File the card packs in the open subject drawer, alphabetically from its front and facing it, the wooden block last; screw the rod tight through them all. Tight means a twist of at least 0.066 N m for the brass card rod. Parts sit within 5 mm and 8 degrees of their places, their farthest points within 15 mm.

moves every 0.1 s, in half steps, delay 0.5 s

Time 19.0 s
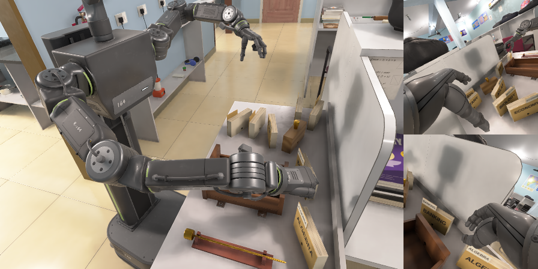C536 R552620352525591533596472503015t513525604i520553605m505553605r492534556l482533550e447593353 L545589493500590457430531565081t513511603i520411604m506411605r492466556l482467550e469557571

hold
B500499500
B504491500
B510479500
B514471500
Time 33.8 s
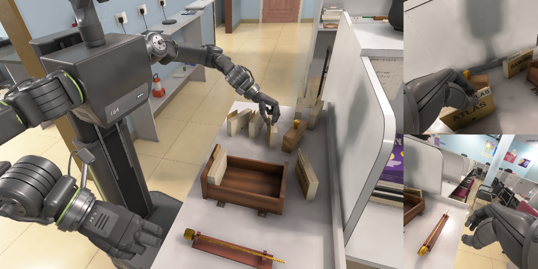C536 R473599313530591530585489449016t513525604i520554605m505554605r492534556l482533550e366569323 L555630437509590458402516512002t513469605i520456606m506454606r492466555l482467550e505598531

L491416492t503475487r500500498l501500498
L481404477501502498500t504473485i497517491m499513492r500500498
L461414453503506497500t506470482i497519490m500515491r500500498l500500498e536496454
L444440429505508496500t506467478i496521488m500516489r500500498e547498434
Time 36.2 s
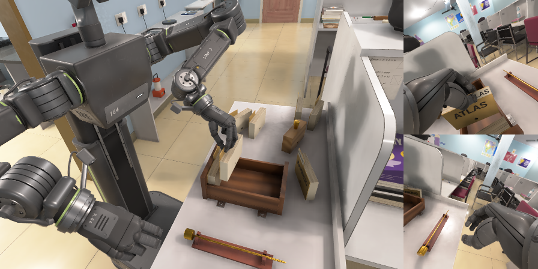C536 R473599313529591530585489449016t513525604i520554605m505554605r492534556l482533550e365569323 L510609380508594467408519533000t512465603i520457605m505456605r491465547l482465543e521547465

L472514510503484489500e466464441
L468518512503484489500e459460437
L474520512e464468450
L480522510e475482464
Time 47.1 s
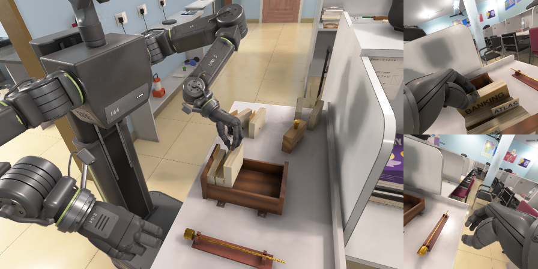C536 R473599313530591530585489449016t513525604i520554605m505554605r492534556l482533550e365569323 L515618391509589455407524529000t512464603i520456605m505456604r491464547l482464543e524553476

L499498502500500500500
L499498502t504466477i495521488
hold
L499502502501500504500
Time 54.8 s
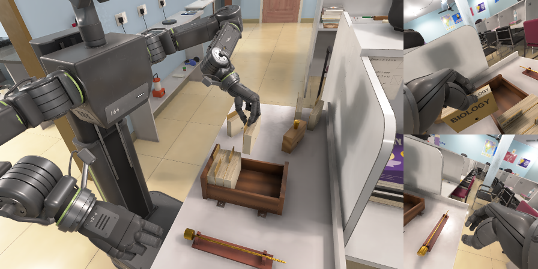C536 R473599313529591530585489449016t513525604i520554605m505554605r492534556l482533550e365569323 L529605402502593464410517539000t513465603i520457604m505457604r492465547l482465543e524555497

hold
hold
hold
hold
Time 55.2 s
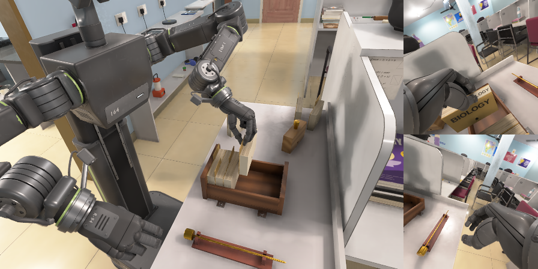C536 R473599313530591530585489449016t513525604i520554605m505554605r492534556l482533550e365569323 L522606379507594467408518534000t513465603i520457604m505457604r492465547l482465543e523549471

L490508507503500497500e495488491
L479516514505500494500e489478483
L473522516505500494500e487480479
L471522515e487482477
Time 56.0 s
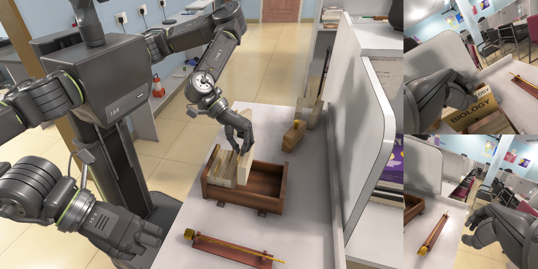C536 R473599313530591530585489449016t513525604i520554605m505554605r492534556l482533550e365569323 L520610377509594469408520534000t513465603i520457604m505457604r492465547l482465543e521548465

L494506493498500501500e496504487
L497506497496500501500t504467479m498517488r500499499e501508496
L499508502494500502500
L500508506494500502500
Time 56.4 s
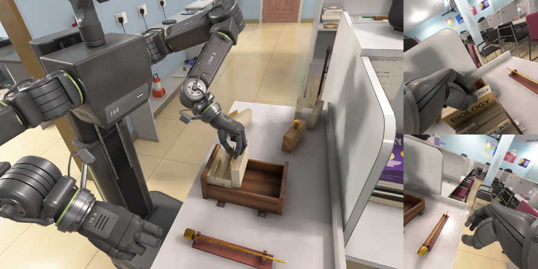C536 R473599313530591530585489449016t513525604i520554605m505554605r492534556l482533550e365569323 L516615378511595470408521534000t513465603i520457604m505457604r492465547l482465543e519545461

L500510508494500502500
L501512510492500502500
L504514513492500502500
L505516515493500504500
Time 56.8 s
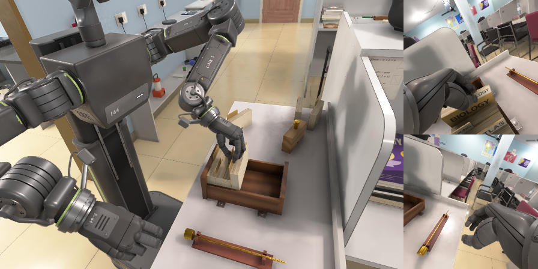C536 R473599313530591530585489449016t513525604i520554605m505554605r492534556l482533550e365569323 L515617377511595469408521534000t513465603i520457604m505457604r492465547l482465543e518545459

hold
hold
L499500504
hold
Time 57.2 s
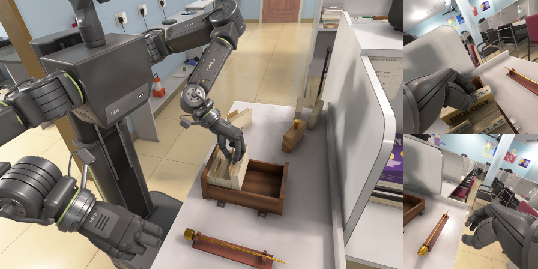C536 R473599313530591530585489449016t513525604i520554605m505554605r492534556l482533550e365569323 L516618377510594466408521533000t513465603i520457604m505457604r492464547l482465543e519548460

hold
hold
hold
L499498504
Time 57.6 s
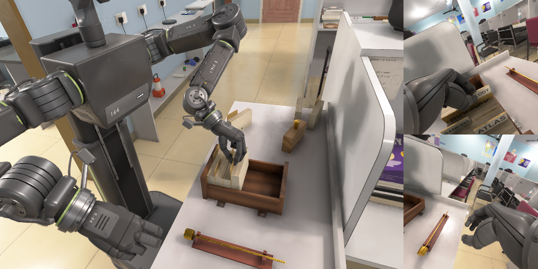C536 R473599313530591530585489449016t513525604i520554605m505554605r492534556l482533550e365569323 L516621379508593463408521532000t513465603i520457604m505457604r492464547l482465543e521550463

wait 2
L501504504501500502500
L501512504502500506500
L501520504503500510500
L501524504503500512500t503474486i496515492m499513492
L501522502t501490497i499505498m500505498e500506494
L501516502t500501500i500499500m500499500e500506494
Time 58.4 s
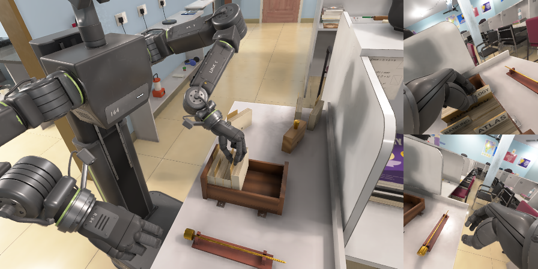C536 R473599313530591530585489449016t513525604i520554605m505554605r492534556l482533550e365569323 L516621379508593463408521532000t513465603i520457604m505457604r492464547l482465543e521550463

L499508502
Lt500501499i500498500m500498499
Lt500501499i500498499m500498499
Lt500505500i500494500m500494500r500501501l500500501
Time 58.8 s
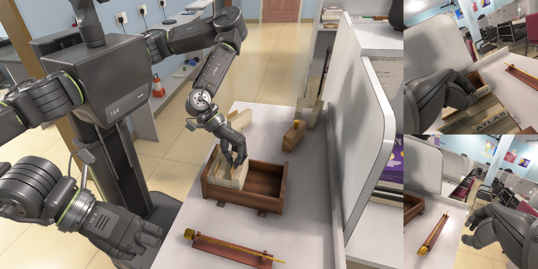C536 R473599313529591530585489449016t513525604i520554605m505554605r492534556l482533550e365569323 L517625379503594465407515533000t513466603i520457604m505457604r492464547l482465543e522552463

Lt500506501i500493501m500493501l500500502
Lm500494501r500500504l500502504
L499488502t500503501r500501503l501503504
L499470502i500499500r500501506l501501504
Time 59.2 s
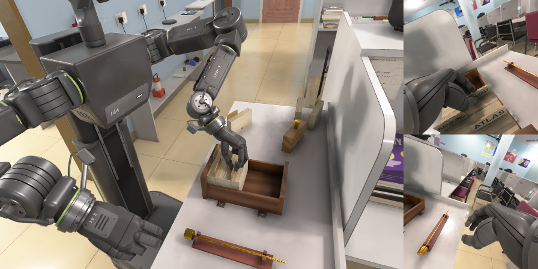C536 R473599313530591530585489449016t513525604i520554605m505554605r492534556l482533550e365569323 L517626379502594465407514533001t513468603i520454605m505455604r492464547l482465543e522553463

L502444506i500499500l501500503
L506420513r500500504e493448531
L523420535l500500501e496448556
L544442564e503464587
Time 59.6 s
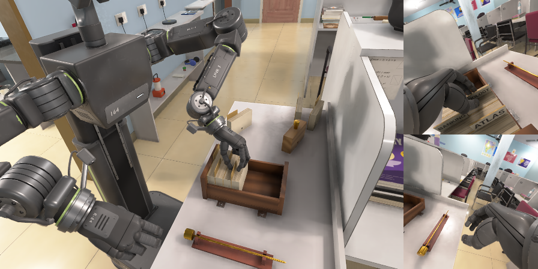C536 R473599313530591530585489449016t513525604i520554605m505554605r492534556l482533550e365569323 L517626379502594465407514533013t513473604i520448605m505447605r492465549l482466546e522553463

L565470591498500499500e509488614
L578490608e507504629
L582500614498500499500
L582502614498500499500e496538643
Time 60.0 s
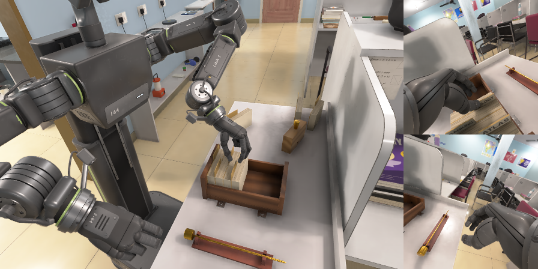C536 R473599313530591530585489449016t513525604i520554605m505554605r492534556l482533550e365569323 L517617380502594465407514533016t513475604i520447605m505447605r492466555l482467550e521548465

L580504614e488558643
L582504615499500496500e478564636
L582506615499500496500e467564629
L582506615499500496500e458558619
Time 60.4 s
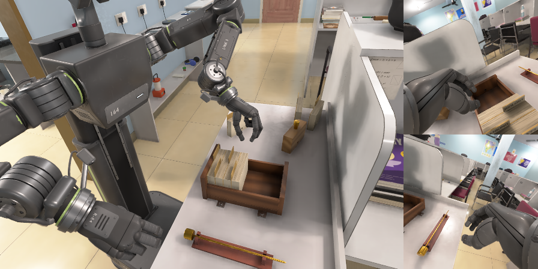C536 R473599313530591530585489449016t513525604i520554605m505554605r492534556l482533550e365569323 L527611392503593464407515533016t513475604i520446605m505447605r492466555l482467550e522544483

L582506615497500497500e451546604
L582504615e449542590
L582504614497500497500e451538575
L582502614
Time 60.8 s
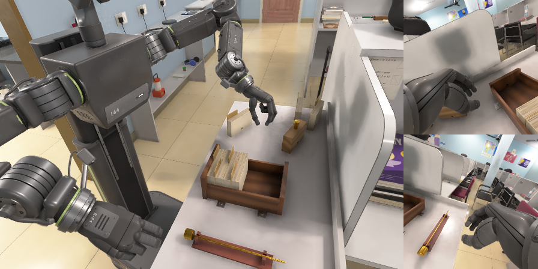C536 R473599313530591530585489449016t513525604i520554605m505554605r492534556l482533550e365569323 L543612414504593463407517533016t513475604i520446605m505447605r492466555l482467550e521552508

L582504614
L582502614497500497500
L582504614
L582504614499500496500
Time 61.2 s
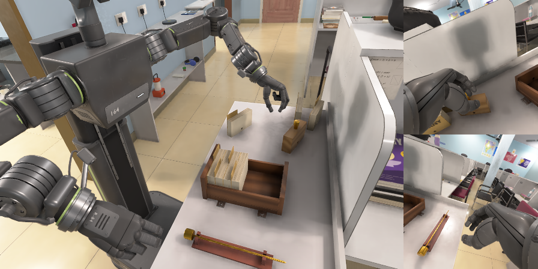C536 R473599313530591530585489449016t513525604i520554605m505554605r492534556l482533550e365569323 L556613431505592462407518533016t513475604i520446605m505447605r492466555l482467550e513561527

L581506612499500496500
L575510605499500496500
L560518584499500496500
L537530554
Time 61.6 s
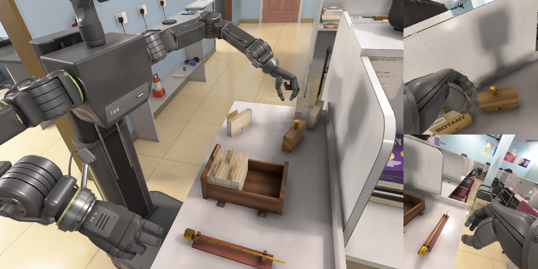C536 R473599313530591530585489449016t513525604i520554605m505554605r492534556l482533550e365569323 L573614453505591460408520533016t513475604i520446605m505447605r492466555l482467550e505566537

L519532528
L505522511
hold
hold
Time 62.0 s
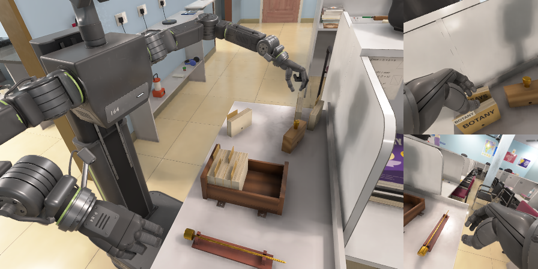C536 R473599313530591530585489449016t513525604i520554605m505554605r492534556l482533550e365569323 L587615471507591459408521533016t513475604i520446605m505447605r492466555l482467550e503568540

hold
hold
hold
L497498497
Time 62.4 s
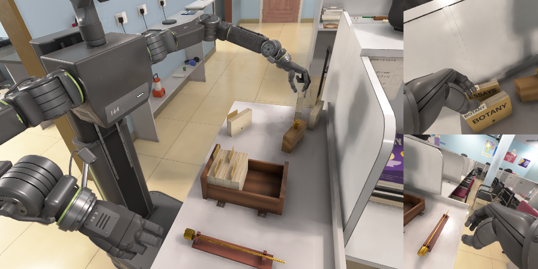C536 R473599313529591530585489449016t513525604i520554605m505554605r492534556l482533550e365569323 L591620476507591459408522533016t513475604i520446605m505447605r492466555l482467550e504569539

hold
L495498497
hold
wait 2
L498514501
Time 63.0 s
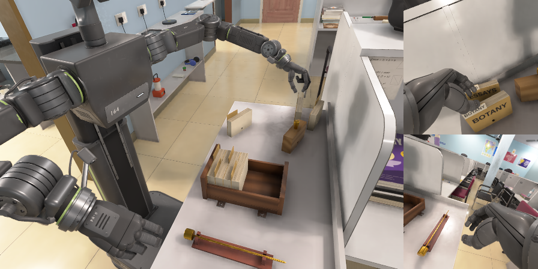C536 R473599313529591530585489449016t513525604i520554605m505554605r492534556l482533550e365569323 L591620476508591459408522533016t513475604i520446605m505447605r492466555l482467550e504569539

L498528501
L498538501
L498540501t500497500i500503500m500502500
L498538501t500495500i500505500m500505500
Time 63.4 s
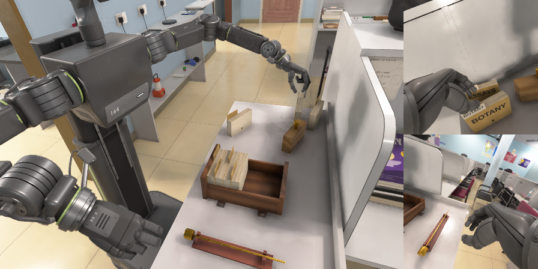C536 R473599313529591530585489449016t513525604i520554605m505554605r492534556l482533550e365569323 L590620476508591459408522533016t513475604i520446605m505447605r492466555l482467550e504569539

L498534501i500505500
L499522502t500495500i500505500m500505500
Lt500496500i500505500m500505500
Lt500496500i500505500m500505500
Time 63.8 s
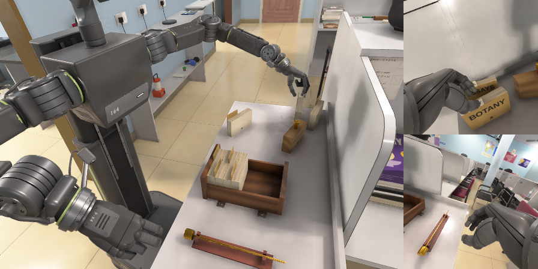C536 R473599313529591530585489449016t513525604i520554605m505554605r492534556l482533550e365569323 L590625476507591459408522533016t513475604i520447605m505447605r492466555l482467550e504570539

L498500501t500498500i500505500m500505500
Lt501485494i498507497m499506496r500500499l500500499
Lt504470484i496514493m499512492r500500497l500500498
L498494501t506461473i495519488m498516488
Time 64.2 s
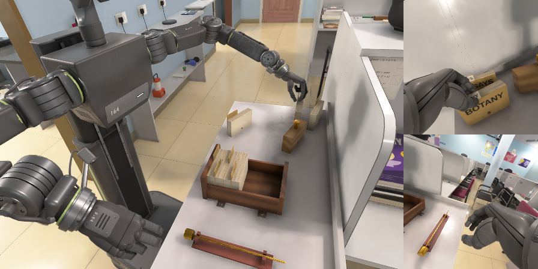C536 R473599313529591530585489449016t513525604i520554605m505554605r492534556l482533550e365569323 L590630476507591459408522533004t513469605i520453606m505453605r492466555l482467550e505571537

L498478501t506463474m500515490r500500498l501500498
L498456501t505466478m501514492r500500498l501499498
L498430501t503474485i496517491m500511494r500500498
L496406499t502475486i497517492r500500498l500500498
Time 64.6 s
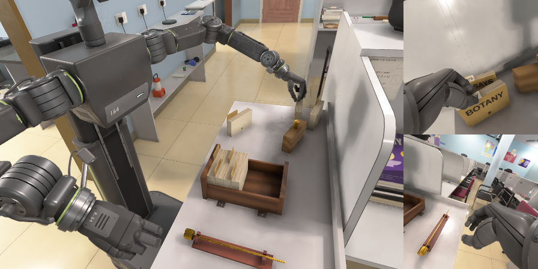C536 R473599313530591530585489449016t513525604i520554605m505554605r492534556l482533550e365569323 L590630476508591459408523533000t513468605i520456606m505456605r492466555l482467550e506571537

L495386497t503471483i496518491m500513493r500500498l500500498
L487380485498500501500t505467479i495520489m501514491r500500498
L475384466t506464476i495522488m501516490r500500498l500500498
L459408439498500501500r499499498l500499498
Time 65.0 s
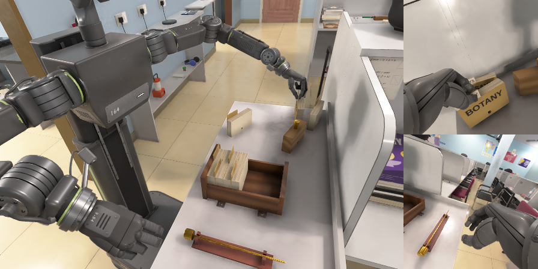C536 R473599313529591530585489449016t513525604i520554605m505554605r492534556l482533550e365569323 L591626476507591459408522533000t514464603i519455605m505457604r492466552l483466547e505570538

L443442415496500499500
L433474399t505465476m499516490e507486489
L428494392494500500500e514484485
L428502390r500499499
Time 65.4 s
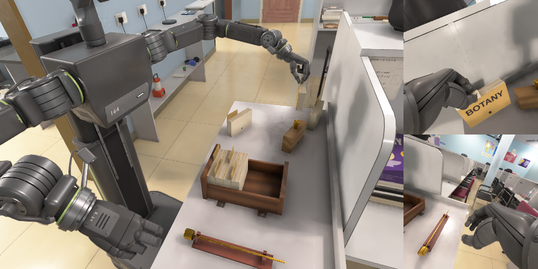C536 R473599313529591530585489449016t513525604i520554605m505554605r492534556l482533550e365569323 L589608474507591458408522532000t513465603i520456605m504457604r492466549l482466545e502568541

L426506390494500502500
L425508389494500502500
L425508389492500500500
L425508389e544480443
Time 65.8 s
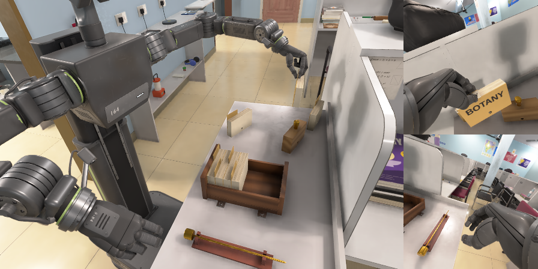C536 R473599313529591530585489449016t513525604i520554605m505554605r492534556l482533550e365569323 L582598462508590457408523532000t513464603i520456605m505457604r491465548l482465543e502566540

L426508390494500500500e547478432
L426506390494498502500e549478425
L427508392494498502500e548484417
L428508390494500502500e548488409
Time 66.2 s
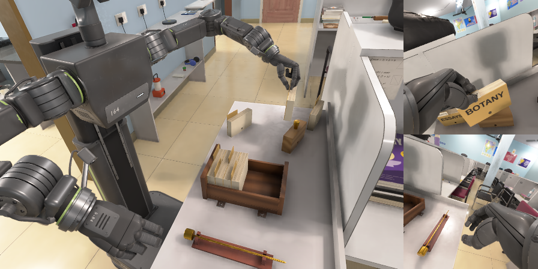C536 R473599313529591530585489449016t513525604i520554605m505554605r492534556l482533550e365569323 L569599443508589455408523531000t513464603i520456605m505457604r491464547l482465543e507564536

L428508390494500500500e545490399
L428506390494500500500e541492392
L426508390494500500500e535494385
L427508394494500500500e528500381
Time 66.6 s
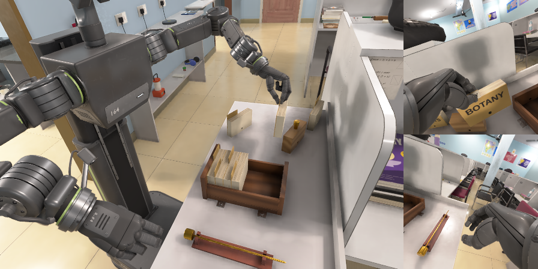C536 R473599313529591530585489449016t513525604i520554605m505554605r492534556l482533550e365569323 L555601421508588452408524530000t513464603i520456605m505457604r491464547l482465543e514560525

L431514401494500502500e520506384
L446522422e513516402
L467530451e509522437
L484530480498500499500e504522465
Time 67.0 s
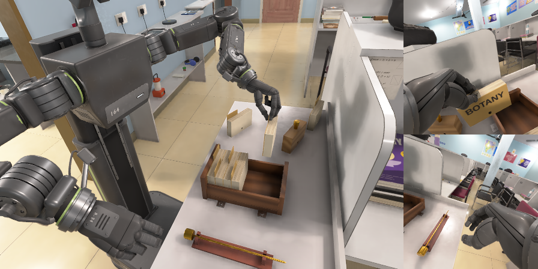C536 R473599313529591530585489449016t513525604i520554605m505554605r492534556l482533550e365569323 L544603404508586450407525529000t513464603i520456605m505457604r491464547l482465543e522558508

Lt504465477i494522487e500510487
L497506503
hold
L499498502
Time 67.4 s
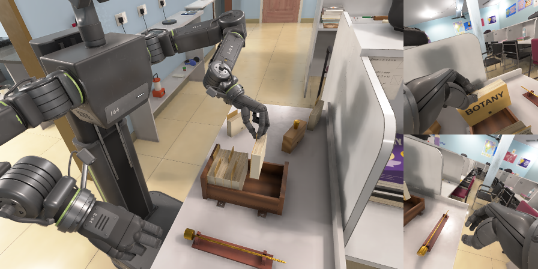C536 R473599313529591530585489449016t513525604i520554605m505554605r492534556l482533550e365569323 L532606385507585448407525528000t513464603i520456605m505457604r491464547l482465543e526558489

hold
hold
hold
L499498504m498515491
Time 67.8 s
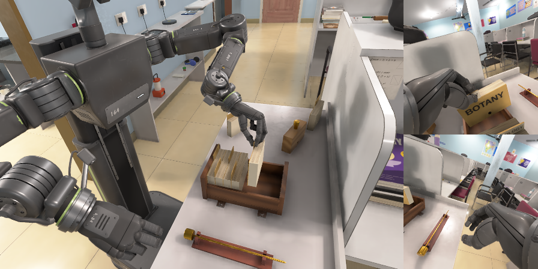C536 R473599313530591530585489449016t513525604i520554605m505554605r492534556l482533550e365569323 L530609384508584447407526527000t513465603i520456605m505457604r491464547l482465543e526561484

L500498506
hold
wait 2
L490506507504500499500
L479514513510500497500
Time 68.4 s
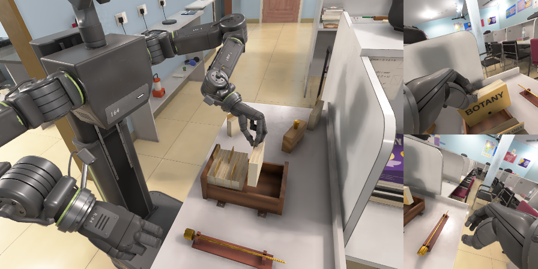C536 R473599313530591530585489449016t513525604i520554605m505554605r492534556l482533550e365570323 L530609384508584447407526528000t513464603i520456605m505457604r491464547l482465543e526561484

L471520515510500497500
L469520515507500496500
L477522513
L485522513502500499500
L494516514
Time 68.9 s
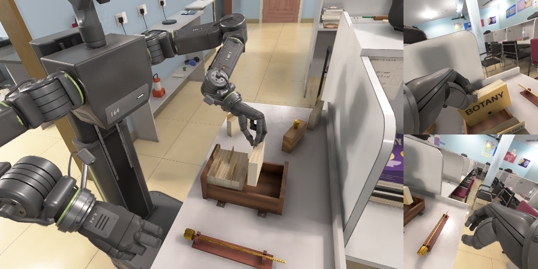C536 R473599313530591530585489449016t513525604i520554605m505554605r492534556l482533550e365570323 L530609384508585447407526528000t513464603i520456605m506457604r491464547l482465543e526561485

L501510516
L502506514502500499500
L501504510
L499506504504500499500
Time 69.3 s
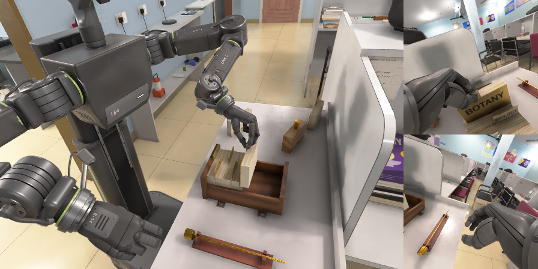C536 R473599313530591530585489449016t513525604i520554605m505554605r492534556l482533550e365570323 L526613387510587451408526529000t513464603i520456605m506457604r491464547l482465543e526562483

L498508501506500498500
L497510497508500498500
L496512495508500498500e498496473
L495514491508500498500
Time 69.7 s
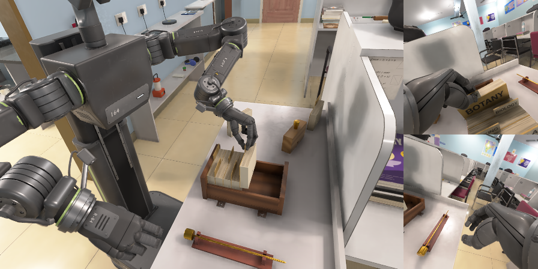C536 R473599313530591530585489449016t513525604i520554605m505554605r492534556l482533550e365570323 L525616389510587452408526529000t513464603i520456605m506456604r491464547l482465543e527564485

L495514491506500498500
L496510493
L498504499502500499500
hold
